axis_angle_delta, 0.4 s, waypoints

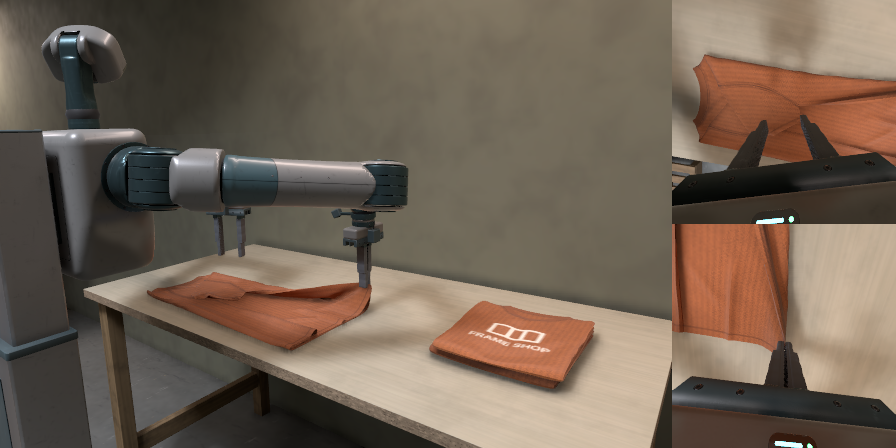R 637 -303 77, 0 0 -100, 100 0 0, 2. L 492 96 142, 0 1 -100, 35 -94 -1, 60. Base. Camera -419 -1070 503, 76 62 -19, 63 -78 -3

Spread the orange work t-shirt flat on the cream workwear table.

right position: -3.1 0.0 1.6; rotation: 0.10 -0.99 0.00 2.6; gripper: 0.2
left position: 0.0 0.0 0.0
base: 0.0 0.0 0.0
